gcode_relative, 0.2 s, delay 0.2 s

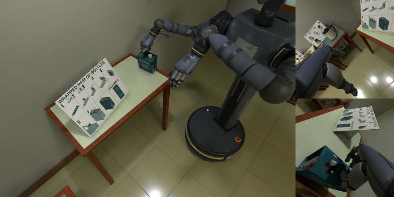R 404 -554 158, 17 -21 -96, 92 38 8, 15, tips 17 25 106, 17 68 107, 7 44 74, -10 41 65, -21 40 59. L 509 -24 382, 0 0 -100, -100 0 0, 96, tips 15 12 123, 21 -106 124, 4 -106 125, -13 -107 122, -28 -104 102. Base. Camera 928 425 981, -29 -56 -78, -86 51 -5

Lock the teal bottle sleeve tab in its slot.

T1 G91 G1 X-1.2 Y-0.6 Z-0.1 A0.4 B-0.6 C0.0 S8.9
T1 M100 (thumb) -0.4 2.3 -1.0
T1 M100 (index) 0.5 -2.6 -0.3
T1 M100 (middle) -0.3 0.0 -1.2
T1 M100 (ring) 0.0 0.1 -1.6
T1 M100 (little) -0.1 0.4 -1.2
